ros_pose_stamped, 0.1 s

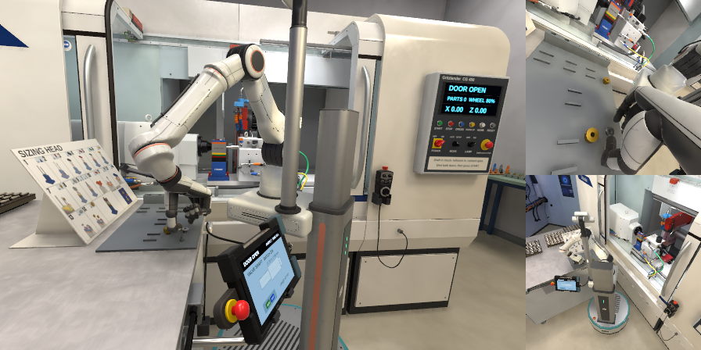R 181 384 944, 0 -4 -100, 15 -99 4, 19, tips 23 38 154, 24 95 157, 9 61 105, -14 57 94, -30 55 84. Base. Camera -393 911 1273, 49 -85 -20, -86 -51 4
pose: {position: {x: 0.1815, y: 0.3840, z: 0.9438}, orientation: {x: 0.997, y: 0.074, z: 0.001, w: 0.021}}
gripper: {position: 0.0192}
thumb: {thumb_x: 0.0235, thumb_y: 0.0380, thumb_z: 0.1543}
index: {index_x: 0.0242, index_y: 0.0954, index_z: 0.1567}
middle: {middle_x: 0.0091, middle_y: 0.0615, middle_z: 0.1049}
ring: {ring_x: -0.0139, ring_y: 0.0571, ring_z: 0.0937}
little: {little_x: -0.0304, little_y: 0.0550, little_z: 0.0844}
base: {forward: 0.0000, left: 0.0000, turn_left: 0.000}

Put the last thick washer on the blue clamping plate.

pose: {position: {x: 0.1805, y: 0.3830, z: 0.9302}, orientation: {x: 0.997, y: 0.076, z: 0.001, w: 0.020}}
gripper: {position: 0.0195}
thumb: {thumb_x: 0.0235, thumb_y: 0.0378, thumb_z: 0.1543}
index: {index_x: 0.0235, index_y: 0.0958, index_z: 0.1566}
middle: {middle_x: 0.0091, middle_y: 0.0613, middle_z: 0.1045}
ring: {ring_x: -0.0140, ring_y: 0.0578, ring_z: 0.0935}
little: {little_x: -0.0300, little_y: 0.0551, little_z: 0.0845}
